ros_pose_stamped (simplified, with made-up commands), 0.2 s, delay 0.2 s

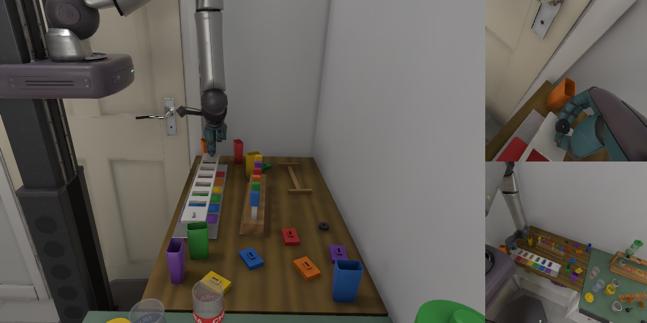R 376 165 70, 0 0 -100, -4 100 0, 18, tips 15 29 124, 24 62 125, 7 63 125, -10 42 56, -22 42 51. Camera 438 -843 493, 4 91 -42, 100 -4 1
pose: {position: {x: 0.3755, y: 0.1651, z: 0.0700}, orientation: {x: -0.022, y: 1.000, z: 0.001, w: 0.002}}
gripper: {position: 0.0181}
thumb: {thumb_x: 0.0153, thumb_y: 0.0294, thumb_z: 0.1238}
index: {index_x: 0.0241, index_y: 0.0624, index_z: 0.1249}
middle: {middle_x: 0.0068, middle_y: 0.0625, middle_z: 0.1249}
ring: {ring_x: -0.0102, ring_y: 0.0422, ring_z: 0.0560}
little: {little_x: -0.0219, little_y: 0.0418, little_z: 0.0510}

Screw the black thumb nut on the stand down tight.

pose: {position: {x: 0.3741, y: 0.1659, z: 0.0697}, orientation: {x: 0.377, y: 0.926, z: 0.001, w: 0.000}}
gripper: {position: 0.0031}
thumb: {thumb_x: 0.0167, thumb_y: 0.0464, thumb_z: 0.1182}
index: {index_x: 0.0225, index_y: 0.0555, index_z: 0.1227}
middle: {middle_x: 0.0058, middle_y: 0.0550, middle_z: 0.1217}
ring: {ring_x: -0.0103, ring_y: 0.0435, ring_z: 0.0558}
little: {little_x: -0.0216, little_y: 0.0418, little_z: 0.0510}
